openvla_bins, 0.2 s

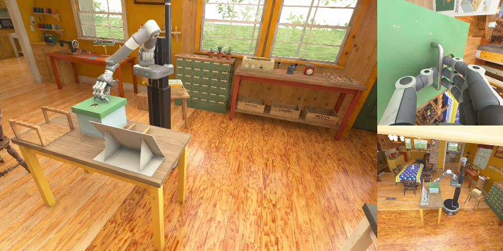R -655 -217 1497, -25 96 -15, -24 -21 -95, 6, tips 0 -16 176, 30 13 178, 0 13 178, -30 13 178. Base. Camera 844, 4 -87 -49

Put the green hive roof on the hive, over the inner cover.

128 129 128 128 128 128 6 128 108 138 128 140 133 128 137 131 128 140 133 128 128 128
